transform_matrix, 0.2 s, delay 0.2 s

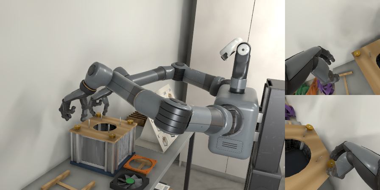R 689 40 198, 0 -1 -100, 91 41 -1, 35, tips 16 21 123, 26 72 125, 6 73 124, -13 40 63. L 640 321 283, 0 -1 -100, -99 -13 0, 44, tips 17 -17 123, 26 -77 124, 6 -77 125, -13 -40 67. Base. Camera 62 1182 697, 31 -90 -29, -94 -35 6
right matrix: -0.412 0.911 -0.004 0.689 0.911 0.411 -0.014 0.040 -0.011 -0.010 -1.000 0.198; gripper: 0.035; thumb: 0.016 0.021 0.123; index: 0.026 0.072 0.125; middle: 0.006 0.073 0.124; ring: -0.013 0.040 0.063
left matrix: 0.133 -0.991 0.005 0.640 -0.991 -0.133 -0.005 0.321 0.006 -0.004 -1.000 0.283; gripper: 0.044; thumb: 0.017 -0.017 0.123; index: 0.026 -0.077 0.124; middle: 0.006 -0.077 0.125; ring: -0.013 -0.040 0.067
base: 0.000 0.000 0.000

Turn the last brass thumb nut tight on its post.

right matrix: -0.918 0.397 -0.003 0.691 0.397 0.918 -0.007 0.038 -0.001 -0.008 -1.000 0.195; gripper: 0.034; index: 0.025 0.072 0.125; ring: -0.013 0.041 0.066
left matrix: 0.134 -0.991 0.005 0.640 -0.991 -0.134 -0.005 0.321 0.005 -0.004 -1.000 0.283; ring: -0.013 -0.040 0.066
base: 0.000 0.000 -0.001
